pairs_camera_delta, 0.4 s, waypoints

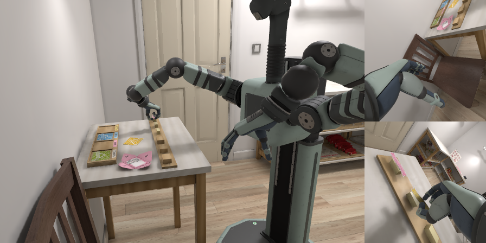R -148 -7 1396, 9 94 34, 85 -25 46, 2, tips 15 28 91, 16 48 92, 5 37 58, -8 34 52. L 154 80 619, 4 95 32, 97 4 -22, 81, tips 13 10 103, 18 -89 104, 3 -89 105, -11 -90 102. Base. Camera 476, -3 -95 -31

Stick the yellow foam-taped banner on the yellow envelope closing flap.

R: position x=-17 y=+8 z=-35 rotation rx=-0.8 ry=-29.0 rz=-8.9 grip=-2 thumb thumb_x=+0 thumb_y=+2 thumb_z=+0 index index_x=+0 index_y=-3 index_z=-1 middle middle_x=+0 middle_y=+0 middle_z=+0 ring ring_x=+0 ring_y=+0 ring_z=+1 | L: position x=+0 y=+0 z=+0 rotation rx=+0.1 ry=+0.0 rz=+0.0 | base forward=+0 left=+0 turn_left=+0.0
